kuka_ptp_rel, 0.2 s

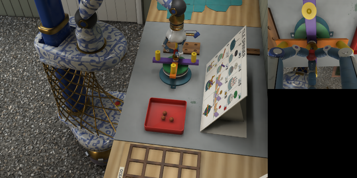R joints -18 26 -19 95 9 61 101, 529 26 146, -1 -1 -100, -26 -97 1, 16, tips 0 -17 132, 12 7 132, -15 8 132. Torso joints 495. Base. Camera 983 -1106 1228, -36 58 -73, 89 46 -7

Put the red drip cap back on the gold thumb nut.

PTP_REL {A1 0.09, A2 0.25, A3 0.03, A4 0.21, A5 0.12, A6 -0.43, A7 -0.14}
GRIP(2.0)
